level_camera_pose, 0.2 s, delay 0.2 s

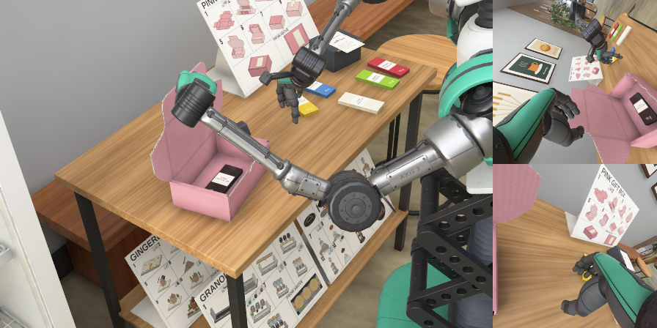R 53 951 1421, 2 100 2, -32 -1 95, 62, tips 15 9 125, 21 85 126, 4 85 125, -13 86 121, -28 88 110. L -159 748 1136, -42 79 45, -37 31 -88, 22, tips 15 -28 124, 21 -65 125, 4 -65 125, -12 -67 122, -28 -68 109. Base. Camera 1040, -4 62 79, 100 6 0
R513738605502600502468499595062t500500500i500500500m500500500r500500500l500500500 L460687534458579545463531412022t500500500i500500500m500500500r500500500l500500500 B500500500

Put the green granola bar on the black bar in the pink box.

R521744621501600501497499600063t500499500l500501500
